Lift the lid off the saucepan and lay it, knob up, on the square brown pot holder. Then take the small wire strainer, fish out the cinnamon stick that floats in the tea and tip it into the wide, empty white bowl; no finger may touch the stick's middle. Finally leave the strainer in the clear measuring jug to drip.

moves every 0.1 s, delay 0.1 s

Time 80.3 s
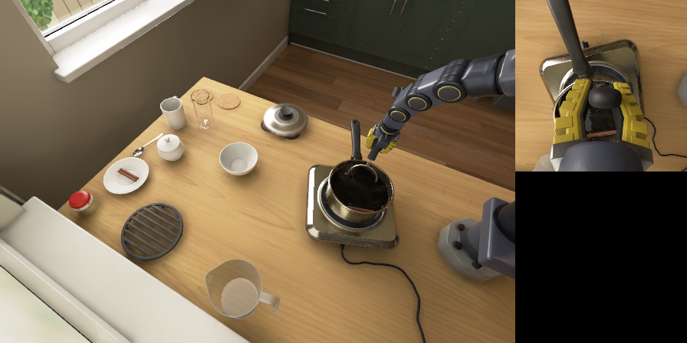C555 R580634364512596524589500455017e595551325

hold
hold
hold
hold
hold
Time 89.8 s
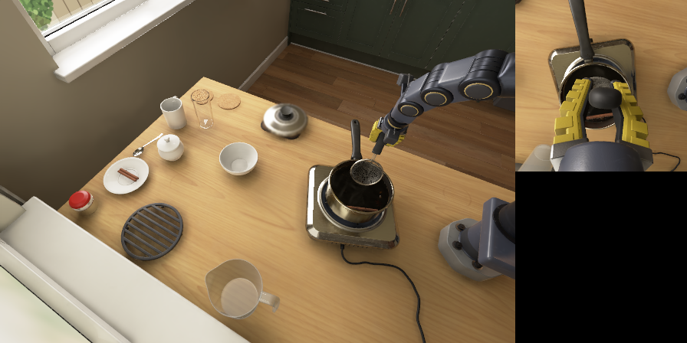C555 R575619354511593536595501468017e599545310

R486492469508489497500
R486495469507491498500
R488497471506493498500
R492500474505495498500
R495502480504497499500
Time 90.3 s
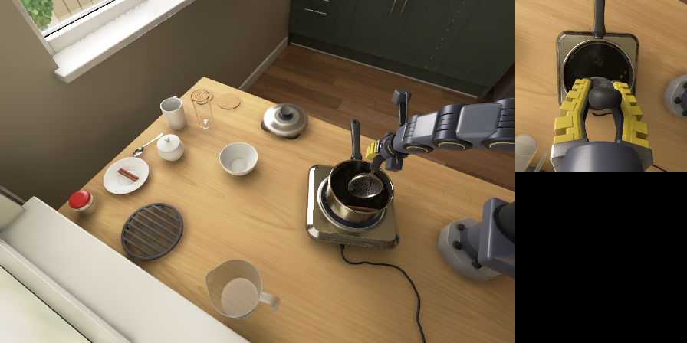C555 R570617340509588547598500481017e601550292

R497503486
R499502492
R499501496
hold
R500500500
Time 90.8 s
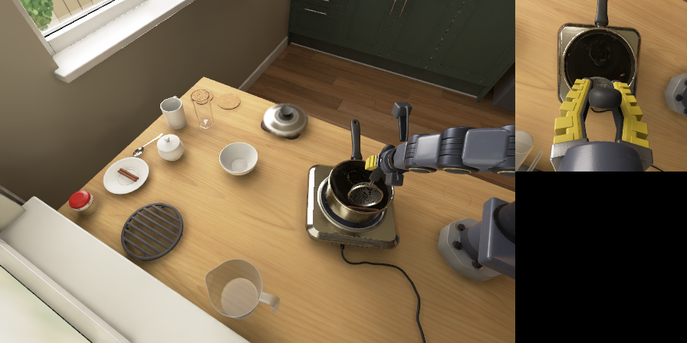C555 R569618335509587549598500483017e601551289

hold
hold
hold
hold
hold
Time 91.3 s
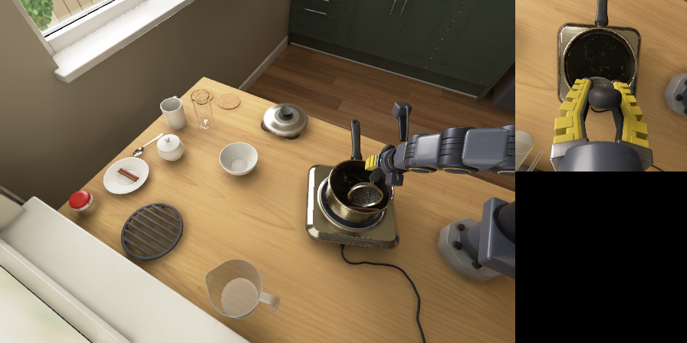C555 R569618335509587549598500482017e601551289

R500500500501500500500
hold
hold
hold
hold
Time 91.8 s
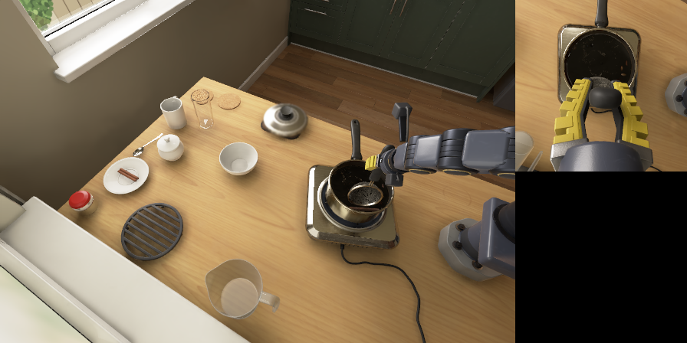C555 R569618335509586550598500483017e601552288

hold
hold
hold
hold
hold
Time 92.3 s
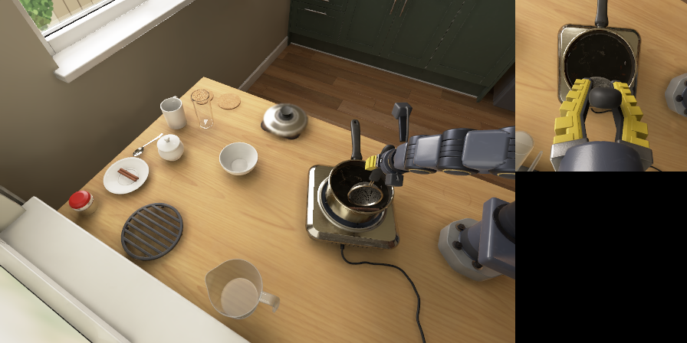C555 R569618335509586550598500482017e601552288

hold
hold
hold
hold
hold
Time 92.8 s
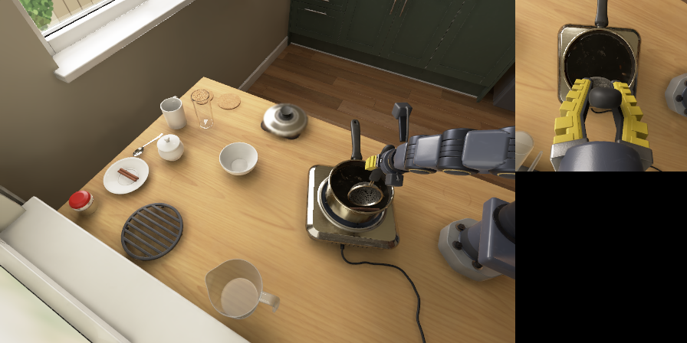C555 R569618335509586550598500483017e601552288

hold
hold
hold
hold
hold
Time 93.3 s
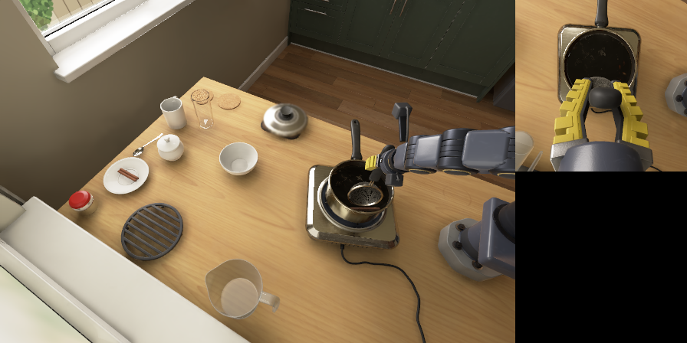C555 R569618335509586550598500482017e601552288

hold
hold
hold
hold
hold
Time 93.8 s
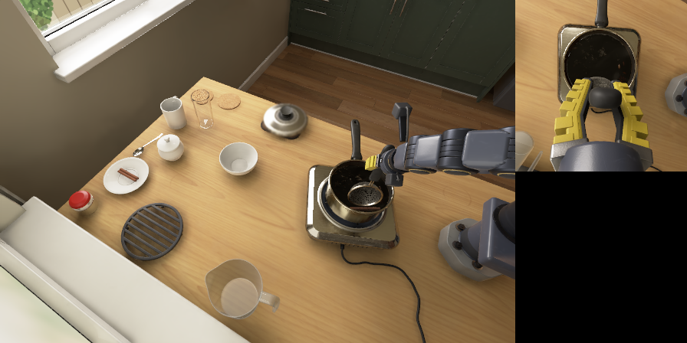C555 R569618335509586550598500483017e601552288

hold
hold
hold
hold
hold
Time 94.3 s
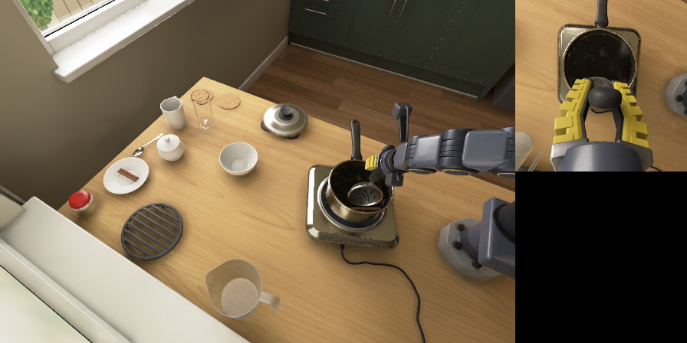C555 R569618335509586550598500483017e601552288

hold
hold
hold
hold
Re499495504
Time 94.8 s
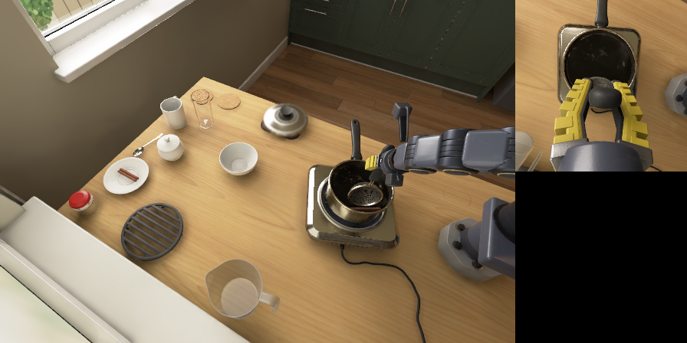C555 R569618335509586550598500483017e601552288

Re499491508
Re498491509
Re498492510
R500499501e499491510
Re499492511
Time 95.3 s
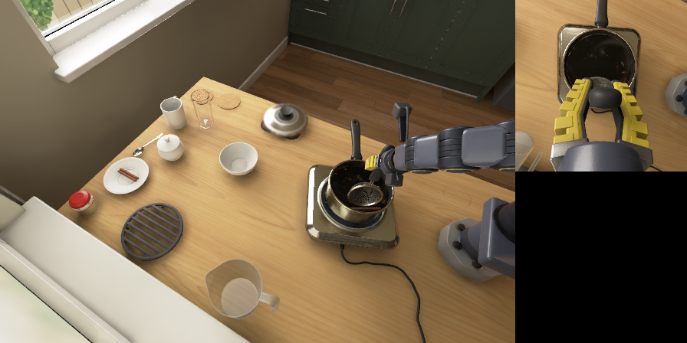C555 R569618336509586549598500482017e600547293

Re499492511
R500500500499499500500
R500500500497497500500
R501500501495493501500
R502501502492490501500
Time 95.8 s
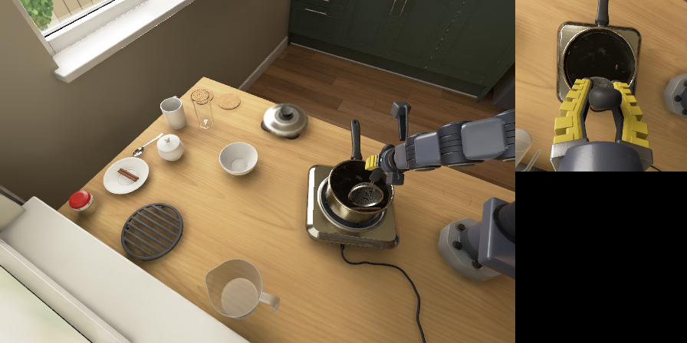C555 R569618336506588546599500488017e602544298

R503502502492489501500
R504503502494491500500
R502504501496494500500
R500505501
R500506500
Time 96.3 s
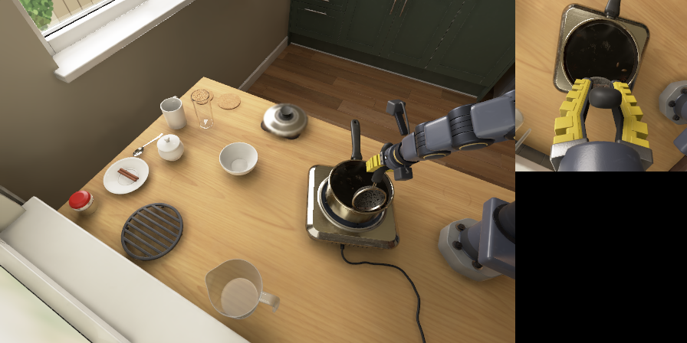C555 R570620337500593538600500501017e604541305

R500507499501500500500
R500506497503500500500
R500505495506500500500
R500503494508500501500
R500501493510500500500
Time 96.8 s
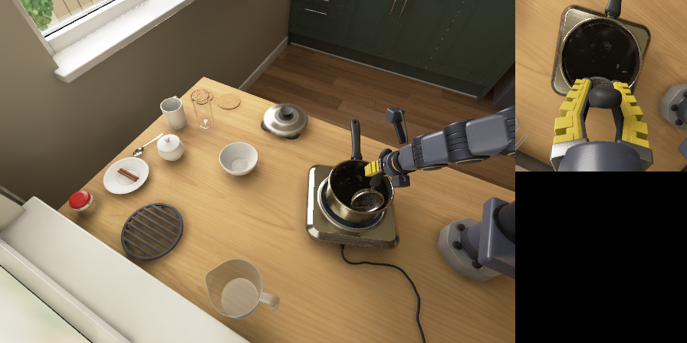C555 R570623335499589545600500501017e603545298

R500500494511500500500
R500500496510500500500
R500499500507500500500
R500499504504500500500
R500499507502500500500
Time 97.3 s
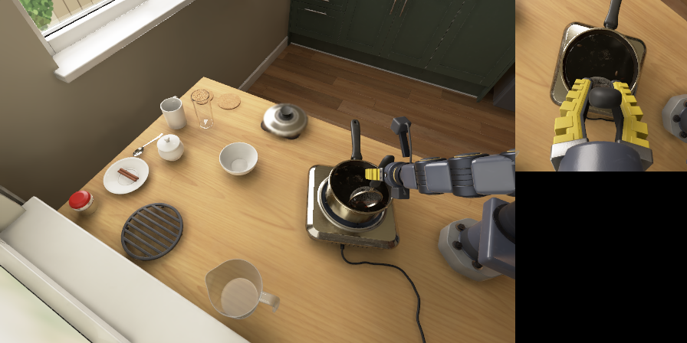C555 R570623334499582558600500501017e603550288

R500499509
R500496510
R500490510499501500500
R502486512497504500500
R505486517496508501500
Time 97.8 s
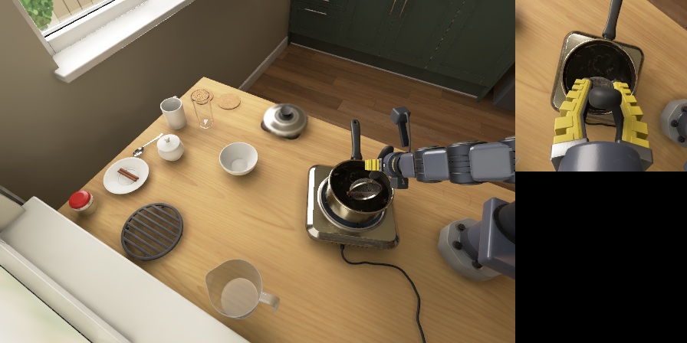C555 R571618340501583556600500497017e603547293

R509490523495514501500e497488528
R512495529495520501500e493491534
R513499532495523502500
R515501533495524501500
R513502527495520501500
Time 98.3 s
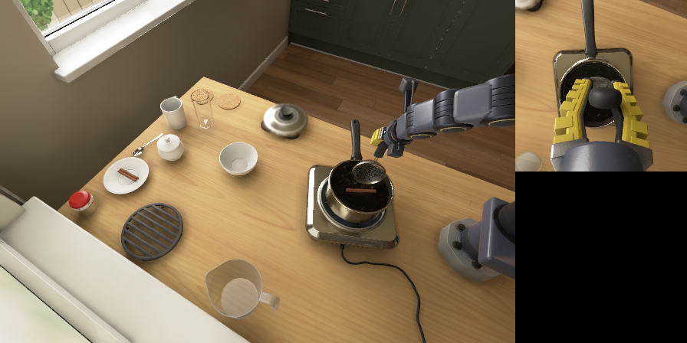C555 R577617356519588543592500460017e600543311

R508501518497513501500
R504500510499507501500
hold
hold
R500499500
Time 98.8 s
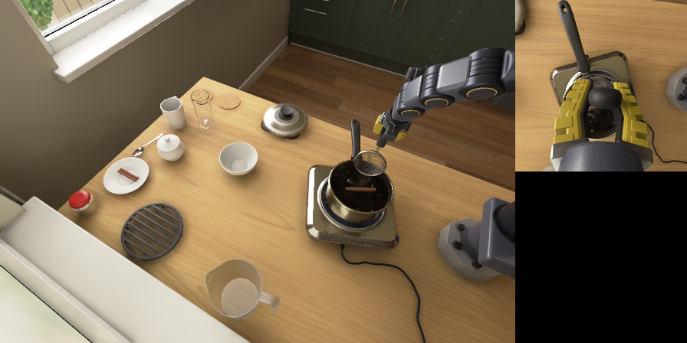C555 R579617360522589540588500452017e599543317

hold
hold
hold
hold
R501504499499500500500
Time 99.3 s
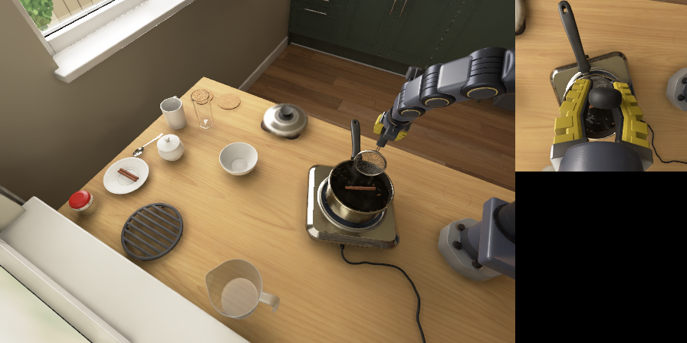C555 R579617360522589540588500452017e599542317

R502508499497500501500
R503514500495500502500
R504520501493500504500
R505525502491500506500
R507527503489500506500
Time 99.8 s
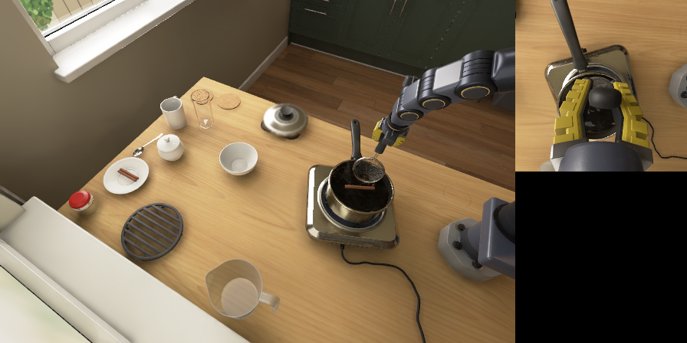C555 R581626360517594530588500452017e600544323

R507526504487500507500
R506523505485500508500
R506520504484500509500
R505518504484500510500
R504516503484500509500
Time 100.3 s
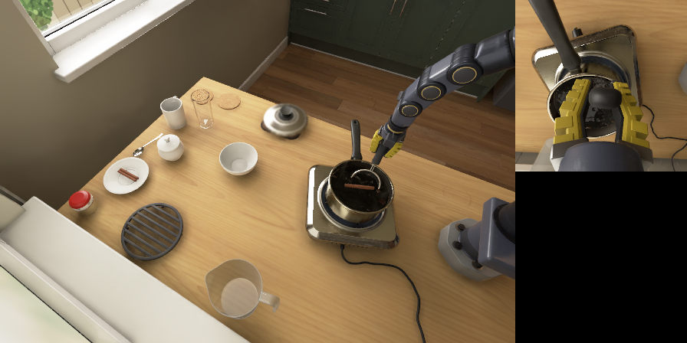C555 R584638362502600503587500452018e607548346

R503514502484500509500
R501512499486500508500
R500510496489500506500
R500507495491500505500
R500505495492500505500
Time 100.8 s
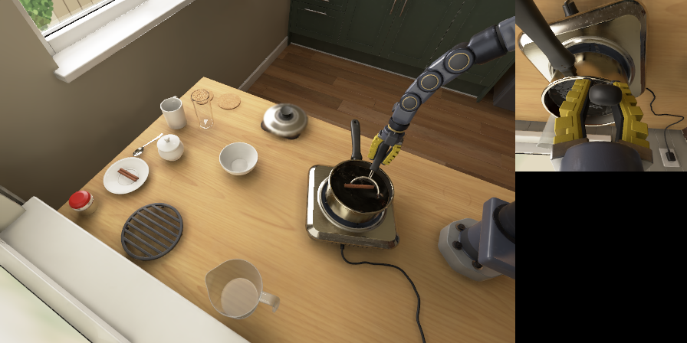C555 R585644361489597480587500452018e616554363

R501504498490500506500
R502503502488500506500
R503503504486500507500
R503503504485500508500
R502503504484500509500
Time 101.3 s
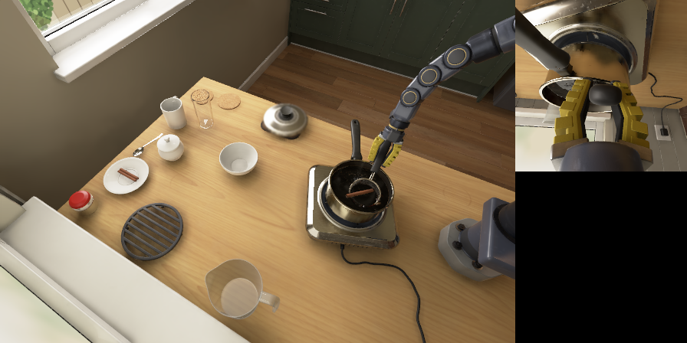C555 R586646362476586455588500452017e627564375

R502502504484500509500
R502500502485500508500
R502496502486500508500
R502491501487500507500
R501489500488500506500e506507506
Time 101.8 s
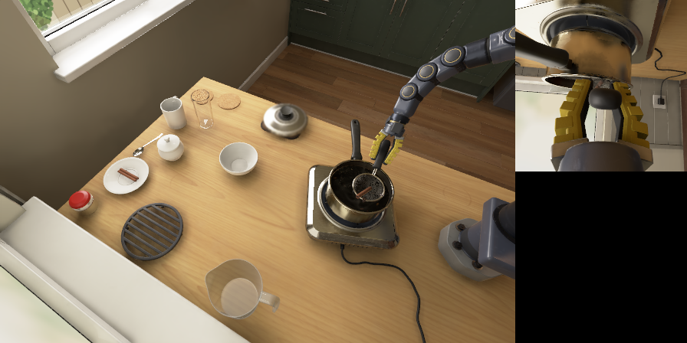C555 R587644363465568436588500452017e637575383

R500489500491500505500e501501505
R500490500494500503500e500498503
R499494500
hold
hold
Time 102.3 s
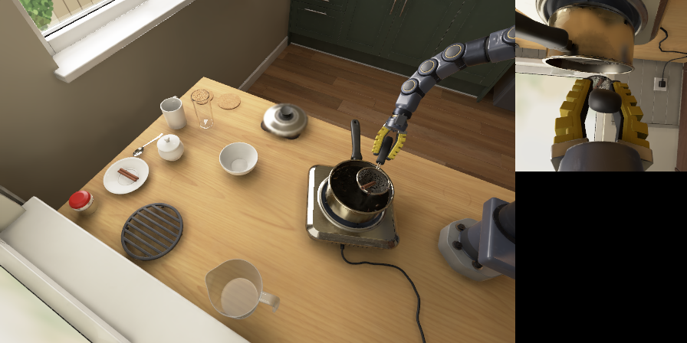C555 R586640363461560430587500451017e637575385

hold
hold
hold
hold
hold
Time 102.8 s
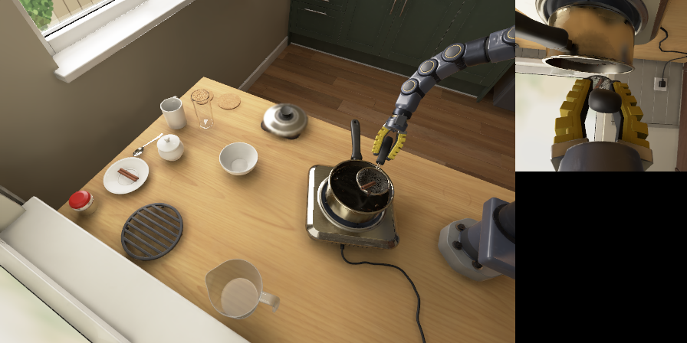C555 R586640363461560430587500451017e637575385

hold
hold
hold
hold
hold
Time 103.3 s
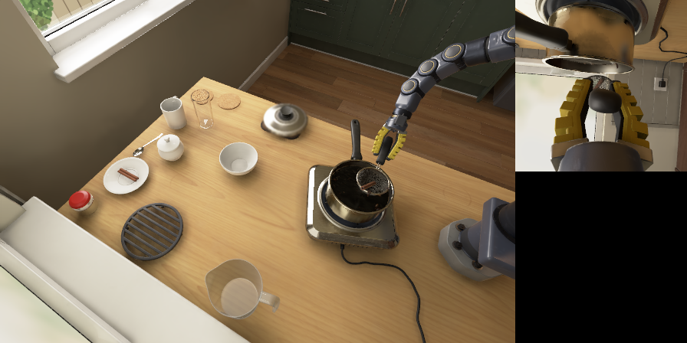C555 R586640363461560430587500451017e637575385

hold
hold
hold
hold
hold
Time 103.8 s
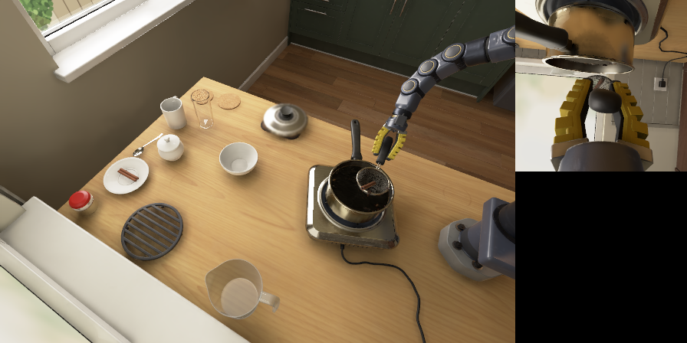C555 R586640363461560430587500451017e637575385

hold
hold
hold
hold
hold
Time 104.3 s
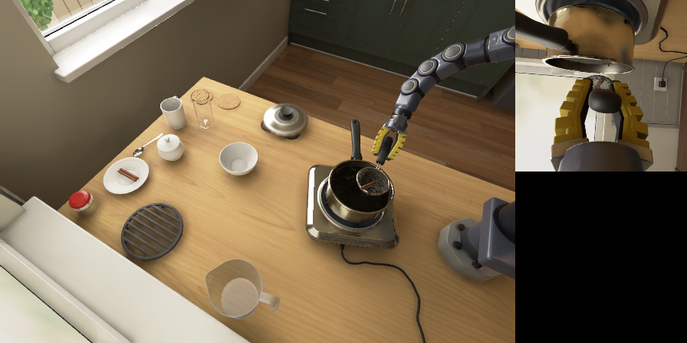C555 R586640363461560430587500451017e637575385

hold
hold
hold
hold
hold
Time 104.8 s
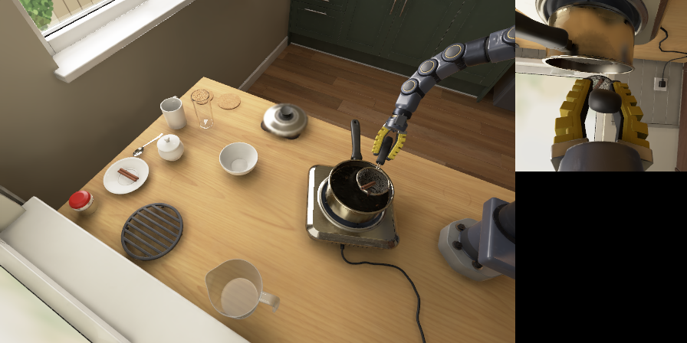C555 R586640363461560430587500451017e637575385

hold
hold
hold
hold
hold
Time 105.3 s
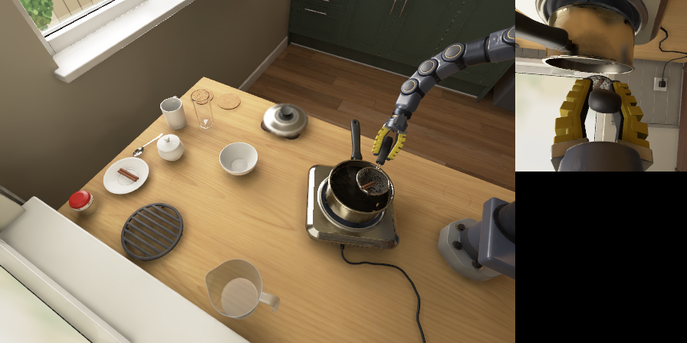C555 R586640363461560430587500451017e637575385

hold
hold
hold
hold
hold
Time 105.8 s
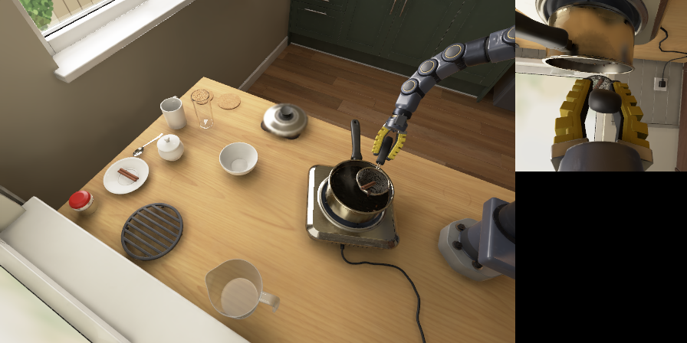C555 R586640363461560430587500451017e637575385

hold
R495499502500503501500
R488499505500506501500
R479498509500512500500
R471498513500517500500e490498499
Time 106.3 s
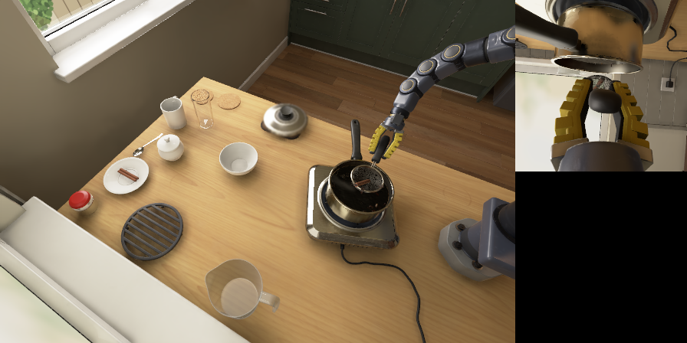C555 R580640366452560436580500440017e636576385

R463498515500521500500e487499499
R458500518500523500500
R456503519500522500500
R457507518500519501500
R457512519500516501500
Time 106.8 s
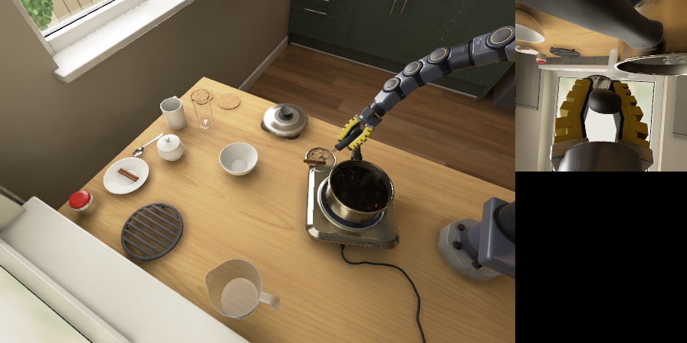C555 R559641375434560456555500417017e626578383

R457516519500512500500e461514497
R457519518501511500500
R458519519501510500500
R458519519500510500500
R458520519500510500500
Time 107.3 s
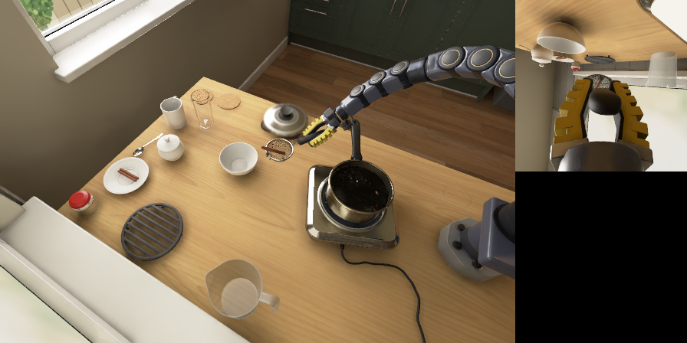C555 R536650385426560469538499407017e603588379

R457520518501510500500
R458519518501510500500
R462516516501509501500
R467513514501508501500
R477509510501505500500
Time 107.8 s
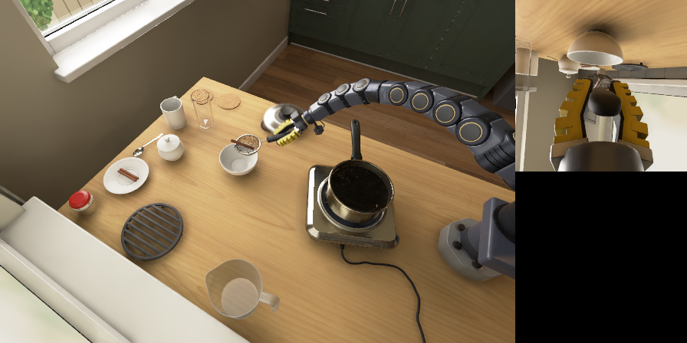C555 R516660393422560482522500403017e583603373

R485507506500503500500
R492503503500502501500
hold
hold
hold
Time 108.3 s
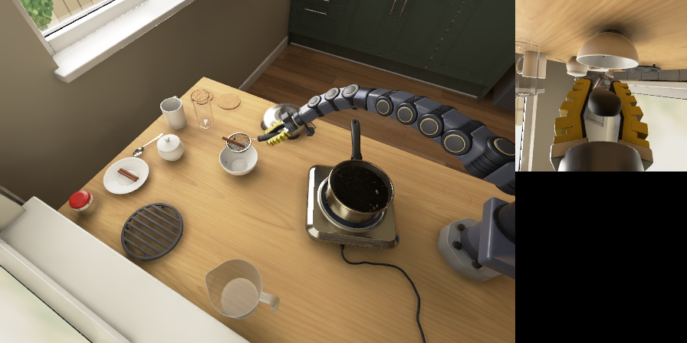C555 R512662395422560485519500402017e580606373

R500500500
hold
hold
hold
hold
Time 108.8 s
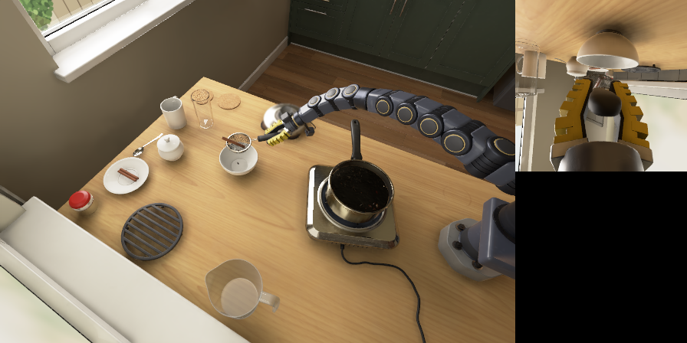C555 R512662395422560484519500402017e580606373

hold
hold
hold
hold
hold
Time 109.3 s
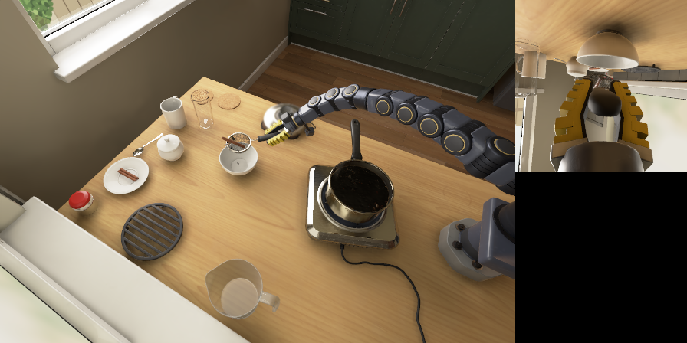C555 R512662395422560484519500402017e580606373

hold
hold
hold
hold
hold
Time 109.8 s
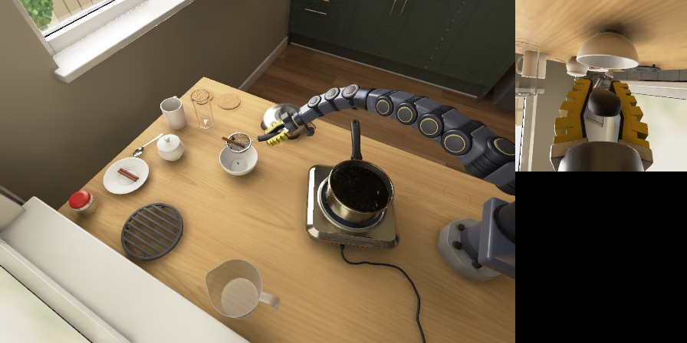C555 R512662395422560484519500402017e580606373

hold
hold
hold
hold
hold
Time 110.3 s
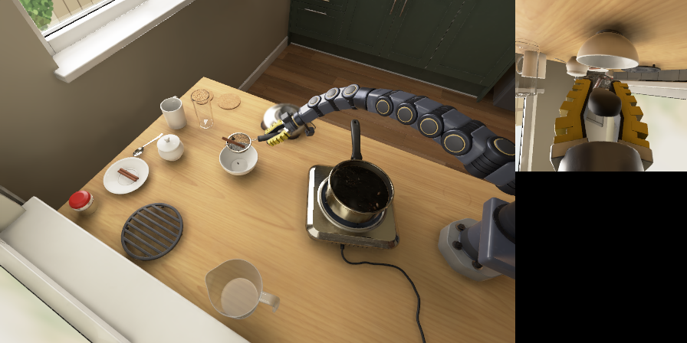C555 R512662395422560484519500402017e580606373

hold
hold
hold
hold
hold
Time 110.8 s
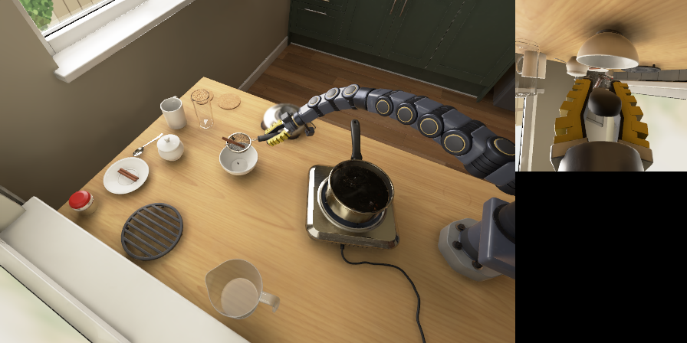C555 R512662395422560484519500402017e580606373

hold
hold
hold
hold
hold
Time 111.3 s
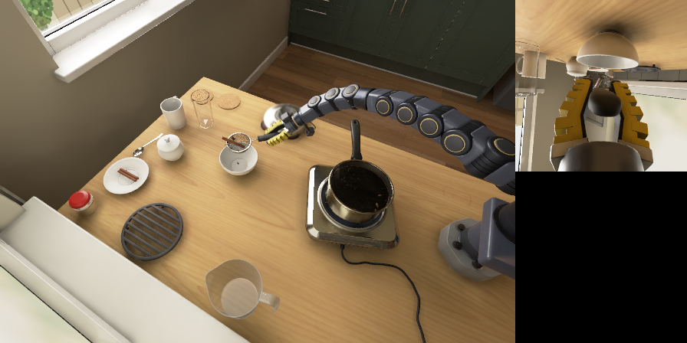C555 R512662395422560484519500402017e580606373

hold
hold
hold
hold
hold
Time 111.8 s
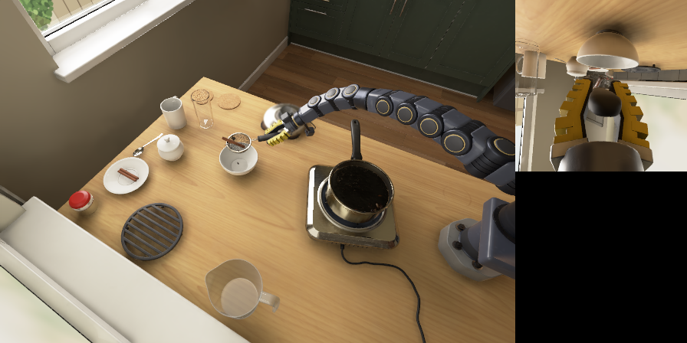C555 R512662395422560484519500402017e580606373

hold
hold
hold
hold
hold
